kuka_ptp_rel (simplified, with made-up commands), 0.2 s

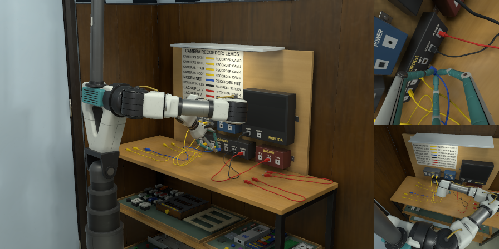R joints 87 41 -92 120 -143 81 86, 609 -88 67, 70 -2 -71, -71 2 -70, 7, tips 0 -14 200, 8 2 198, -7 2 198. Torso joints 304. Base. Camera -1025 -1635 717, 66 71 -23, 73 -68 -1

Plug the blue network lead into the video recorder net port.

PTP_REL {A1 0.30, A2 -0.47, A3 -0.17, A4 -2.25, A5 0.39, A6 -1.51, A7 -0.99}
GRIP(0.0)
